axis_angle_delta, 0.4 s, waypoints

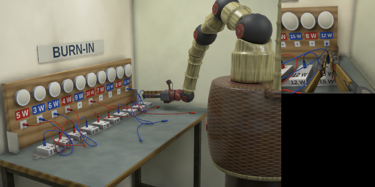R 556 -662 857, 93 -35 -8, -35 -94 1, 10. Base. Camera 238 1284 1309, 17 -96 -22, -98 -17 -3

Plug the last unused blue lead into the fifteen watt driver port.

position: 0.2 0.2 -0.2; gripper: 0.0
